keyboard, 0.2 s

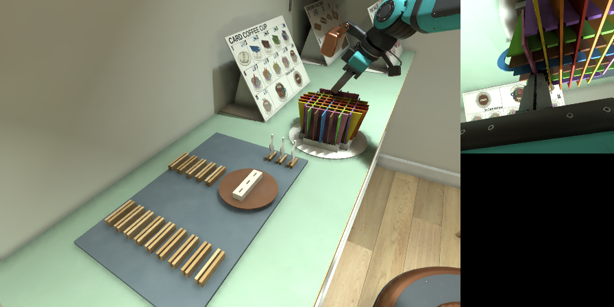R 297 324 776, -42 87 27, -54 0 -84, 2. Camera 462, -3 57 82, 100 5 0

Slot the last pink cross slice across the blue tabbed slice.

> f1 x1
